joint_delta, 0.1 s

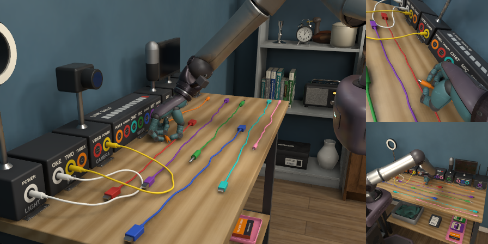R joints 49 72 31 77 17 35 -85, 581 -151 796, -12 16 -98, 80 60 0, 7, tips 18 32 106, 18 63 108, 6 43 74, -10 40 66, -21 39 59. Torso joints 727. Base. Camera 184 776 1196, 33 -89 -32, -94 -35 0

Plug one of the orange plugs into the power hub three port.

R500503500499499498498502t500498501i500501500m500500500r500500500l500500499 B500500500
